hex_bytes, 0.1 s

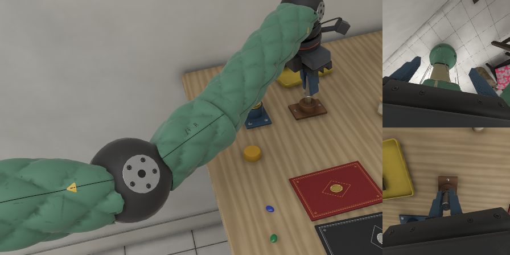R 207 566 762, 16 98 8, 41 0 -91, 14. L -587 195 592, 0 100 0, 77 0 -64, 110. Camera 1438, -9 65 76, 99 14 0

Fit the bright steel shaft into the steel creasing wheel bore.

80D8007B7800800800FFF800800800800800800000
